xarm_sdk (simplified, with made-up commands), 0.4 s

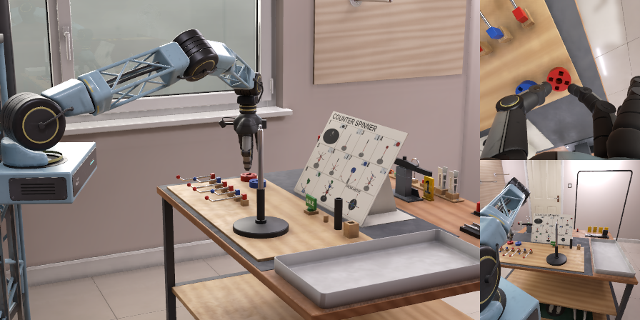R 622 687 75, 0 0 -100, 13 99 0, 29, tips 0 -28 176, 30 124 157, 0 25 178, -30 124 157. Base. Camera 564 -1870 702, 1 97 -24, 100 -1 -1
arm.set_servo_cartesian([622.1, 687.1, 75.2, 179.7, -0.1, 172.4])
arm.set_gripper_position(164)
arm.move_thumb(0.0, -27.7, 175.9)
arm.move_index(30.3, 124.3, 157.3)
arm.move_middle(0.0, 25.0, 178.3)
arm.move_ring(-30.3, 124.4, 157.1)
base.move(0.0, 0.0, 0.0)

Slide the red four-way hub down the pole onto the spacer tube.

arm.set_servo_cartesian([622.4, 687.4, 75.1, 179.7, -0.1, 172.4])
arm.set_gripper_position(361)
arm.move_thumb(0.0, -46.1, 175.9)
arm.move_index(30.3, 124.6, 157.0)
arm.move_middle(0.0, 44.4, 178.3)
arm.move_ring(-30.3, 125.2, 156.6)
